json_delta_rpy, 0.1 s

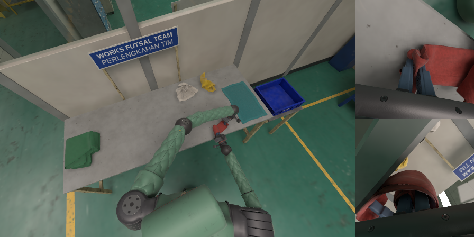R 736 -166 844, 90 43 -2, -35 76 56, 4. L 812 -259 823, -13 13 -98, -66 73 18, 8. Base. Camera 151 -10 2160, 45 14 -88, 12 -99 -9

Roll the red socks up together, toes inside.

{"right": {"position": {"x": 0.2, "y": 0.7, "z": -0.5}, "rotation": {"roll": 3.9, "pitch": 1.7, "yaw": 0.1}, "grip": 0.00}, "left": {"position": {"x": -1.5, "y": 1.0, "z": -0.5}, "rotation": {"roll": 0.1, "pitch": 0.1, "yaw": -0.5}}}
